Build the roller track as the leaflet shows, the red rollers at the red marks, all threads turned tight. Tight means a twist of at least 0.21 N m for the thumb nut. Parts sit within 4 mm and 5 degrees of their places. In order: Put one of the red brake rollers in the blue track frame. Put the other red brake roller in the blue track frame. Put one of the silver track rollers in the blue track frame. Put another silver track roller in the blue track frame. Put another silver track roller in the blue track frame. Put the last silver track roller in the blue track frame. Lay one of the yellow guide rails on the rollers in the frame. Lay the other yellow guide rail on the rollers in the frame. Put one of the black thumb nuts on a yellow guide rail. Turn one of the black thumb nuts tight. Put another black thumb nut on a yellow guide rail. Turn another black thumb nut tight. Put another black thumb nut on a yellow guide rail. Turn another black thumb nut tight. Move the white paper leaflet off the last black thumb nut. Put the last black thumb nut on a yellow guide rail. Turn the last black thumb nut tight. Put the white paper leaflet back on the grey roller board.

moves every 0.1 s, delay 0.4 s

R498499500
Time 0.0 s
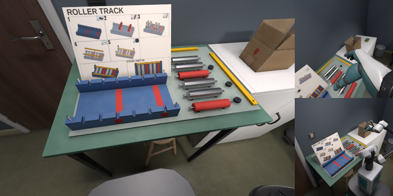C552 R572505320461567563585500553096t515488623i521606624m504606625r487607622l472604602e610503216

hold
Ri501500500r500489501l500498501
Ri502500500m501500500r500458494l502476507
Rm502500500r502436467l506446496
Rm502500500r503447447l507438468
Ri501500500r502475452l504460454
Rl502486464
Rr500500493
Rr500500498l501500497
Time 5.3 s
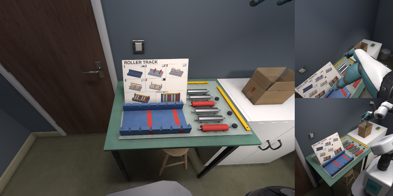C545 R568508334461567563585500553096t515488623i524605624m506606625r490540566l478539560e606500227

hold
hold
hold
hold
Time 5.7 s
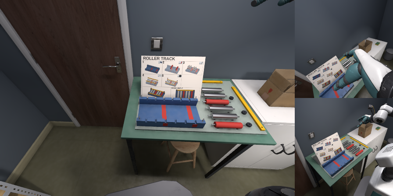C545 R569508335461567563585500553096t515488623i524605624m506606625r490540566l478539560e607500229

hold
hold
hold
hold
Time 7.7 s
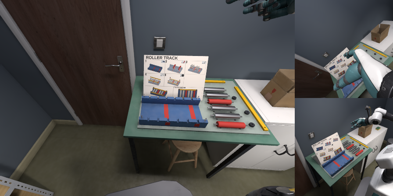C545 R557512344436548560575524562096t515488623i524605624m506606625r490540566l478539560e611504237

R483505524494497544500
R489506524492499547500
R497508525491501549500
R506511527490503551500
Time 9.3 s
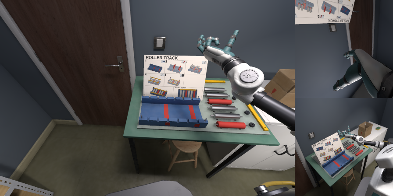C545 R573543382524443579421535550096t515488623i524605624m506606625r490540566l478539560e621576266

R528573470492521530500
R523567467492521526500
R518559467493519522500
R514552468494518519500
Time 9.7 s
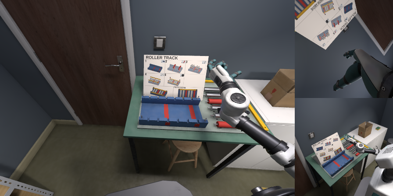C545 R594577379568486572427496568096t515488623i524605624m506606625r490540566l478539560e615594258

R511544470495515515500
R507535474495513512500
R505526479496510509500
R502517486498507506500
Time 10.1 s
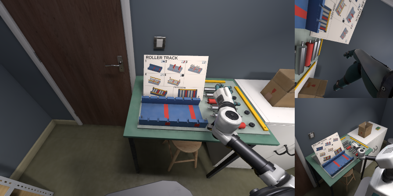C545 R607612364584529546459479589096t515488623i524605624m506606625r490540566l478539560e608606248

R500509492499504503500
hold
hold
hold
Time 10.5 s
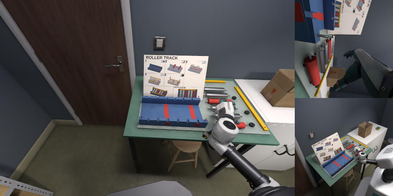C545 R611628352584547527481479596096t515488623i524605624m506606625r490540566l478539560e604610241

hold
hold
R498497501
hold
R498498501
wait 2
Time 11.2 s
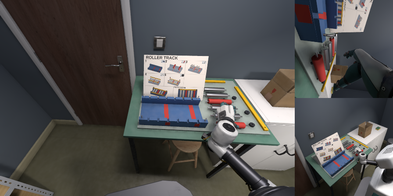C545 R612631349584550524485479597096t515488623i524605624m506606625r490540566l478539560e603611240

R502502502498502502500t500510501i500486501m500489500
R506505503497504503500t500512501i500485501m500488500
R509507503496504504500t500512501i500487500m500488500
R509508503496504504500t500512500i500489500m500488500
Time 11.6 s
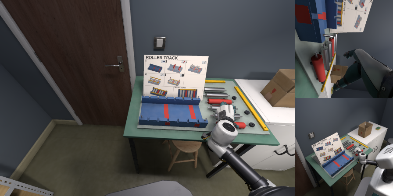C545 R611631350584550524485479597096t515488623i524605624m506606625r490540566l478539560e603611240

R508507503496504504500t500513500i500488500m500488500
R508507503496505504500t500512500i500489500m500488500
R508507503496505504500t500510500i500496500m500490500
R508507503496505504500t500504500i500497500m500495500
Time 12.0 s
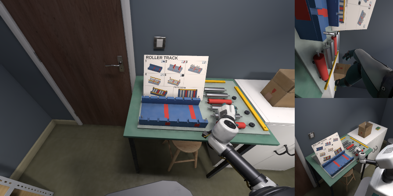C545 R615634350582554518490483598077t515500624i524590625m506594625r490540566l478539560e603612242

R509507502495505505500t500503500m500496500
R510507503496505505500t500501500
R508508503496504505500t500508499i500495499m500495499r500501498l501500498
R506509502497503504500t500502500i500498500m500498500r500500499l501500500
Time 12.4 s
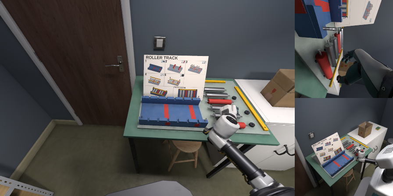C545 R618637351580559510497487599052t515513624i524579625m506581625r490540566l478539560e602612246

R503511500498502502500i500501500m500501500
R500512500t500497500r500500501l500500501
Rt500498500
R498502500
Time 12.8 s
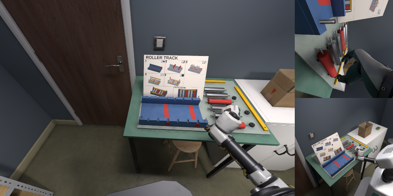C545 R622642352575566500505494600042t515518624i524575625m506576625r490540565l479539559e602612249

R499499500
hold
hold
hold
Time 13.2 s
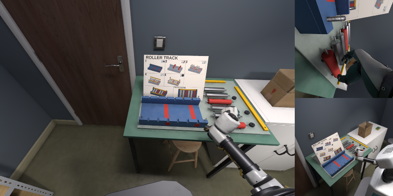C545 R623646352575567498506495600046t515517624i524577625m506577625r490540566l479539560e600614250

hold
hold
R499498499
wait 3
R499504500
R499510500
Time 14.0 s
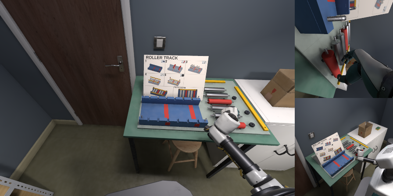C545 R623646351575567499506495600046t515516624i524577625m506578625r490540566l479539560e600614250

R499513500
R499513500
R499513500
R499512500
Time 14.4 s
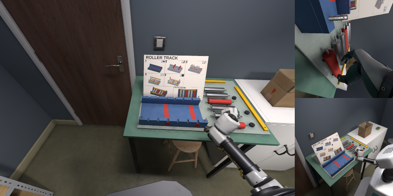C545 R623647351575567499506495600046t515516624i524577625m506578625r490540566l479539560e600614249

R499507499
hold
hold
hold
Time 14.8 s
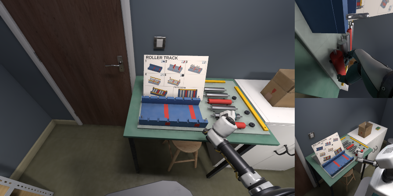C545 R623653351575567498506495600046t515516624i524577625m506578625r490540566l479539560e596617249

Rt500512500i500488500m500488500
hold
Rt500511500i500489500m500489500
Rt501508498i499497499m500497498r500500499l500500499
Rt502521493i498492497m500492495r500500497l500500497
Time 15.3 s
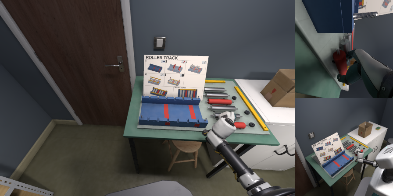C545 R623655351575567499506495600046t515517624i524577625m506577625r490540566l479539560e595618249

Rt503533487i498486495m500486493l501500497
R499492500t503532488i498485495r500500497
R499482501t503532488i498482495m499483494r500500497l501501497
R498474502499499501500
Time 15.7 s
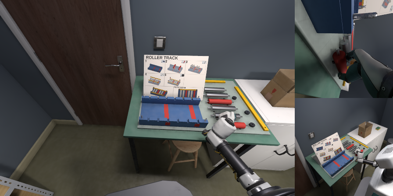C545 R623654351575567499506495600031t515524625i524569626m506570626r490540566l479539559e595618249

R495472502495497501500r500500497
R491477503491493501500t502533487r500500497l500500498
R487484505489490502500
R484489506488487503500
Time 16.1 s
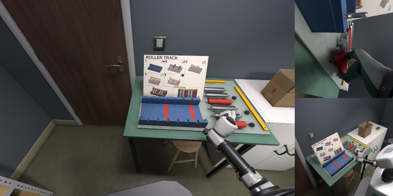C545 R623651351574567499506495600029t516526624i523569625m506570625r490540562l479540556e597617249

R481490508488485502500t502532488r500501498l500501498
R480489508489484502500
R478488507491484502500
R477484507493482502500t501531488i499484495m500485495r500501499l500501499
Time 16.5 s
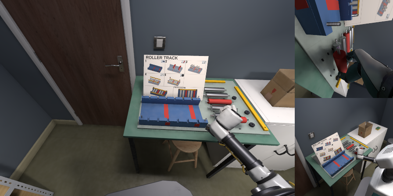C545 R619643353573569498495508600029t516526624i523569625m505569625r490540559l479540553e602612252

R475484506494482502500
R473483505495482501500
R471482505497481501500r499501499
R468482504498481502500t501530489
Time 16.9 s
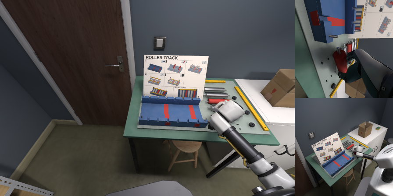C545 R611640356571571504472522594029t516526624i523569625m505569625r490541557l478541552e604609255

R466482503499481502500
R464483502500481502500
R462485501502481503500
R460489501503481504500
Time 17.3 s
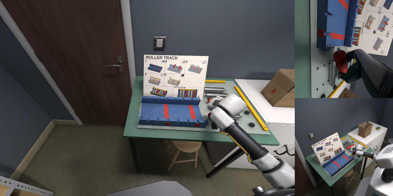C545 R600633359566572519448527581029t515526624i524569625m506570625r490542556l478542551e607605258

R459493503503482505500
R458498506504482506500t501529490i498485496m500485495r500501500
R458502509505482507500
R458507512505483507500
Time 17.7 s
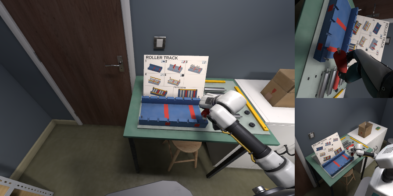C545 R586627360556574536427524564029t515526624i524569625m506570625r490542556l478542551e608603259

R457510515506483507500
R455511516506483507500t502528490m499486495
R452512517507483507500i497486496
R451511517508484506500
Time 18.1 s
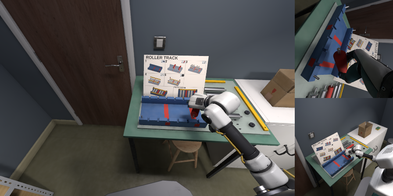C545 R568628364539575553412514545029t515526624i525569625m506570625r490543556l478542551e601611260

R450512516508484506500
R459514512507487505500
R472518507504492503500
R486515502502496501500t502529489i499485495m500485494
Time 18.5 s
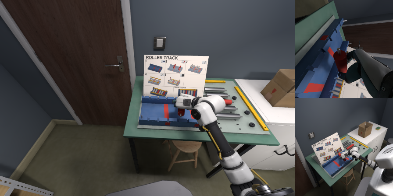C545 R549633371517573567403502523029t515525624i524569625m506570625r490543556l478542551e584623264

R495507500
hold
hold
Rt503531489i497485496
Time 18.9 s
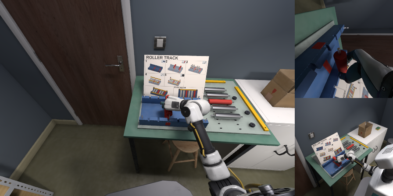C545 R534640376502568574400495508029t515525624i523569625m506570625r490543556l478542551e568629266

Rt503532488
hold
R499500499501500500500
R499504498503500500500
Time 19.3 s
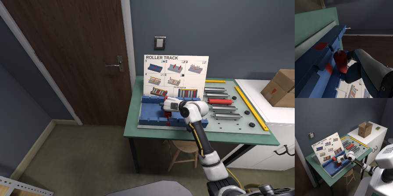C545 R534641376501567574400495507029t515525624i524569625m506569625r490543556l478542551e567630266

R498508498503500500500
R498508498502499500500
R499508499
R500508499
